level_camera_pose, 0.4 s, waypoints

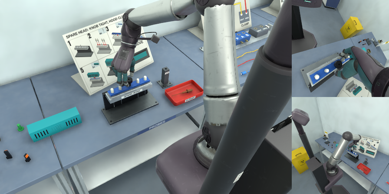R -66 622 721, 6 99 14, -44 15 -89, 39, tips 15 20 124, 24 74 126, 6 74 126, -10 40 66, -22 39 59. Base. Camera 1657, 1 71 70, 100 -1 0
R483655430506599514456515411039t500500500i500500500m500500500r500500500l500500500 B500500500

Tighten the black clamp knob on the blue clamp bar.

R484656430494599509554511417038l500500499
